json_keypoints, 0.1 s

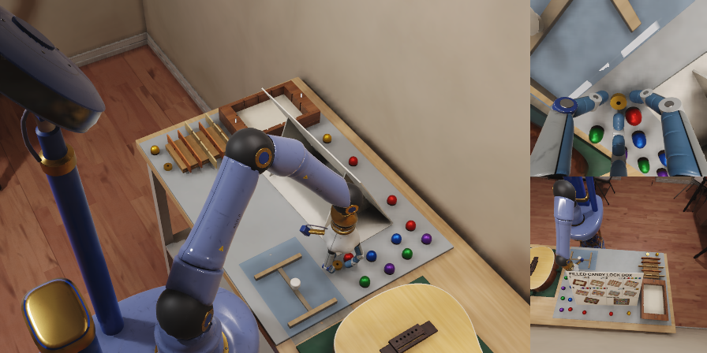R 513 72 32, -1 1 -100, 94 34 0, 36, tips 0 -25 147, 23 13 146, -23 13 146. Base. Camera -175 -678 1441, 36 58 -73, 85 -53 0
{"arm": {"points": [513.9, 71.3, 152.0, 487.1, 62.5, 32.1, 539.5, 81.4, 31.9], "thumb": [0.0, -25.3, 146.6], "index": [22.6, 13.1, 146.4], "middle": [-22.6, 13.1, 146.4]}, "base": [0.0, 0.0, 0.000]}

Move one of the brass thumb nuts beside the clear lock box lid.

{"arm": {"points": [513.7, 71.3, 144.7, 491.0, 63.9, 24.8, 535.9, 80.2, 24.7], "thumb": [0.0, -20.3, 146.6], "index": [18.6, 11.1, 146.4], "middle": [-18.6, 11.1, 146.4]}, "base": [0.1, -0.1, 0.000]}
